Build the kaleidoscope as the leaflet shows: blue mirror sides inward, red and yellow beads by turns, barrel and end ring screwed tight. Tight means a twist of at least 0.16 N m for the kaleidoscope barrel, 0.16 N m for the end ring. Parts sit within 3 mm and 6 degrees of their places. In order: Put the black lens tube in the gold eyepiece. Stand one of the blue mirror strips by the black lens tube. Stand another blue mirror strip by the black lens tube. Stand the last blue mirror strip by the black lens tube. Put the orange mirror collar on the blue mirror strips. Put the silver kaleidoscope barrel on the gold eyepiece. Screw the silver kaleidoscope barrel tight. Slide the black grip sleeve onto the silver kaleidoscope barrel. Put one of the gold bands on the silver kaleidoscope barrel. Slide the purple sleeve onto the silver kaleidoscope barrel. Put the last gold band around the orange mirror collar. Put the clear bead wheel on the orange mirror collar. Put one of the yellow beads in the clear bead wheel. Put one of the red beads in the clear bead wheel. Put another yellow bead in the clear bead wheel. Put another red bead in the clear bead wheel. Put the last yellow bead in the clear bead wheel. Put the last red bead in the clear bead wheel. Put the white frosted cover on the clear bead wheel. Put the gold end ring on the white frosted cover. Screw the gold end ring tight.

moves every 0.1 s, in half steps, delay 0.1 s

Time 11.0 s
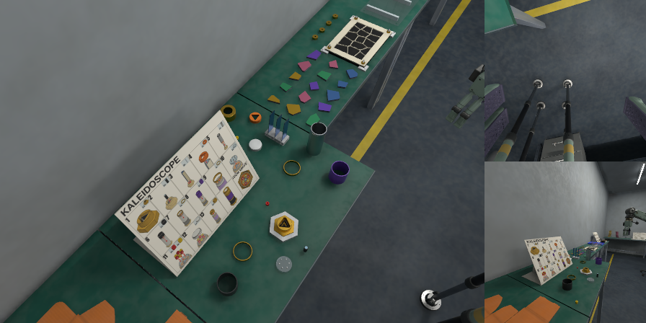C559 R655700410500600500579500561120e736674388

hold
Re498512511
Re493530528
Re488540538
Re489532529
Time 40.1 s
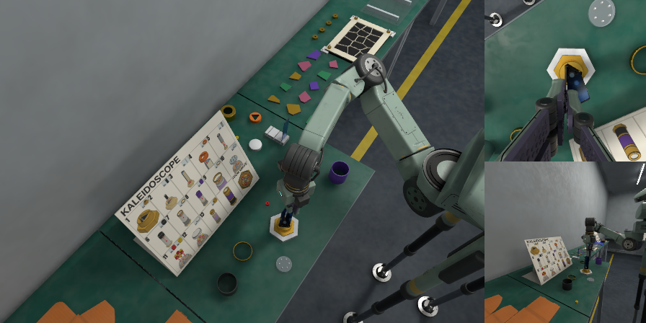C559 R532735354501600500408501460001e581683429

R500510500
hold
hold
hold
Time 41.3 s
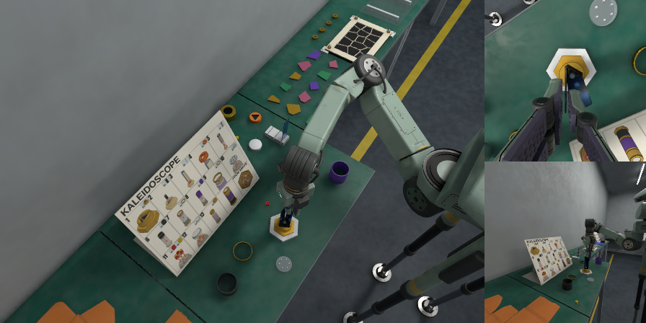C559 R532737354501600500408501460006e581683429

hold
R500490500
R500480502500500500510
R501474510500496500500
R500472526500488500500
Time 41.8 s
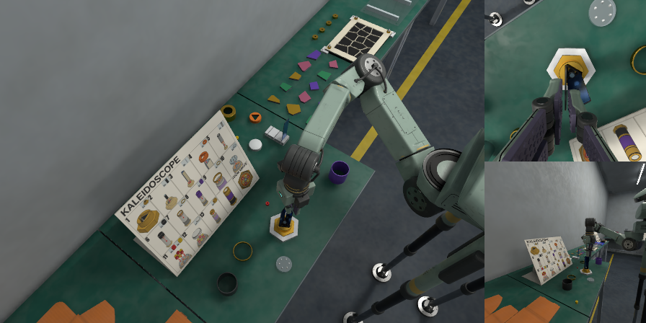C559 R532735354501600500408501460008e581683429

R500474554500470500500
R501478584500452500500e543540535
R500484604500436500500e561532537
R501488612500422500500e577508530
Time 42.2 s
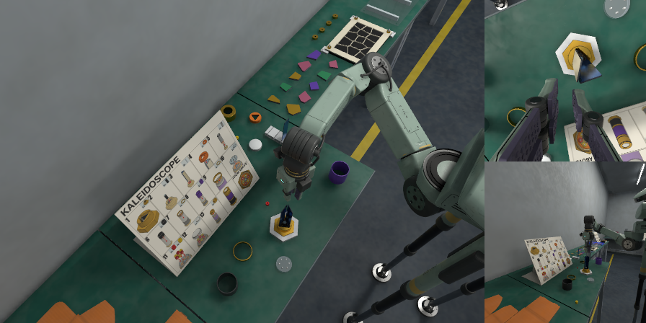C559 R532730364500600500418500442016e588686433

R503490608500416500500e574502524
R502494602500416500500e566498517
R502498600502414500500e565488511
R504500598502414502500e557494507
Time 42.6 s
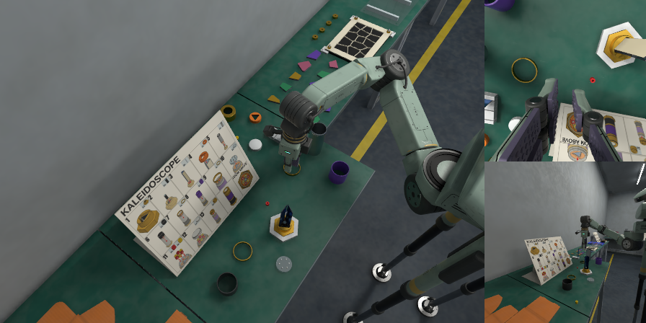C559 R532727388501600499465499406016e603688439

R504502600502412502500e553500508
R504504598500414500500e546498504
R504508604500416500500e541504505
R505512610502416500500e536504503
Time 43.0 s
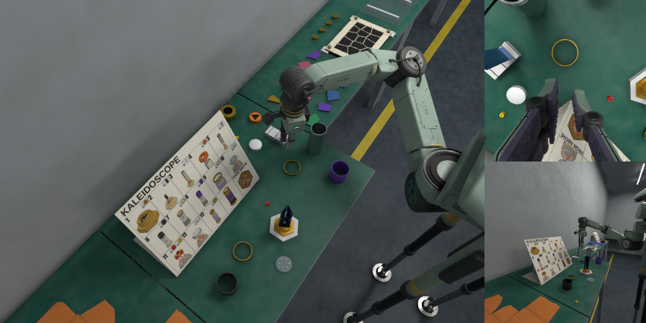C559 R532728409500600499528499404016e614687441

R505514608502426500500e528502502
R504516596502440502500
R504514572502458502500
R502512548502476500500
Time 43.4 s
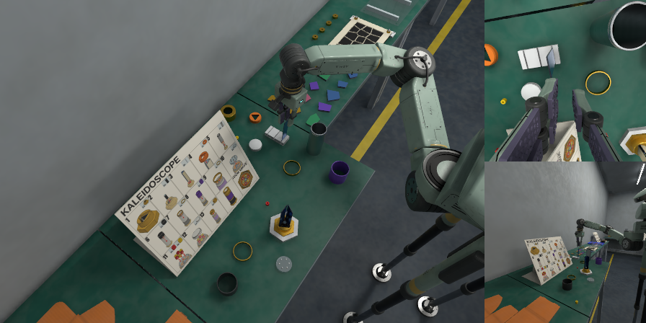C559 R533731431500600499573500431016e620689442

R500504522502490500500
hold
hold
R500500498500500500500
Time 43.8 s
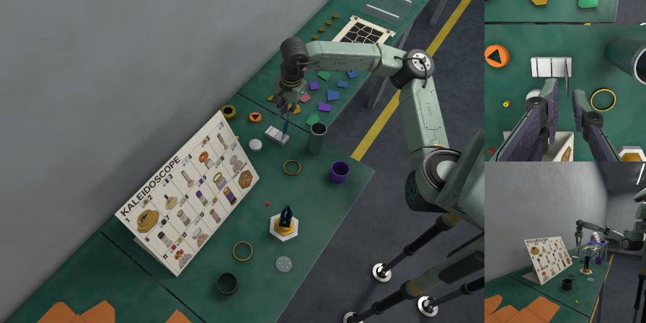C559 R533732438500600500580500440016e621691443

R500502500
R500508500
R502516500
R502528500
